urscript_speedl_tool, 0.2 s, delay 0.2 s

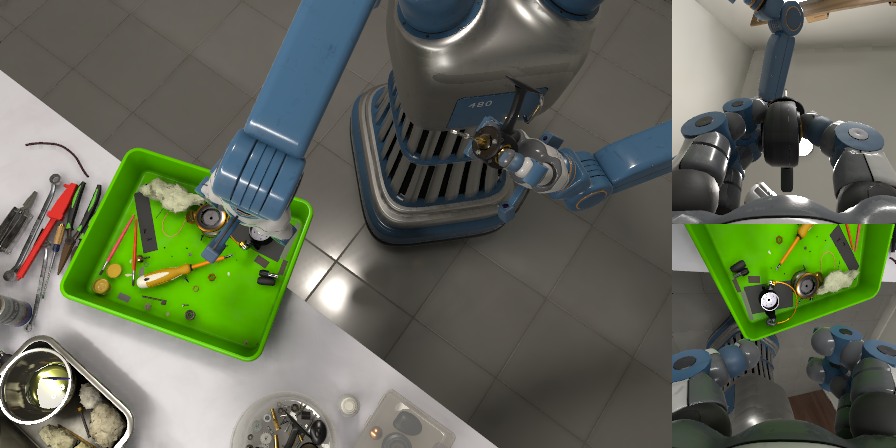R -121 670 240, -22 96 19, -78 -29 55, 39, tips 0 -31 108, 15 30 109, -15 31 109. L 205 605 294, -76 -64 -8, 46 -46 -76, 22, tips 0 23 115, 16 -22 117, -16 -23 117. Camera 901, 0 95 31, 100 0 0

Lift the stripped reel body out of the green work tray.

speedl(in_tool([0.178, 0.074, 0.136, 0.39, -0.06, 0.82]), a=5) # right
rq_move(177) # right
set_thumb([0.000, 0.000, 0.003]) # right
set_index([0.000, -0.005, -0.003]) # right
set_middle([0.000, -0.005, 0.001]) # right
speedl(in_tool([-0.036, -0.006, 0.029, -0.12, -0.43, -0.95]), a=5) # left
rq_move(239) # left
set_thumb([0.000, 0.000, 0.000]) # left
set_index([0.000, 0.000, 0.000]) # left
set_middle([0.000, 0.000, 0.000]) # left
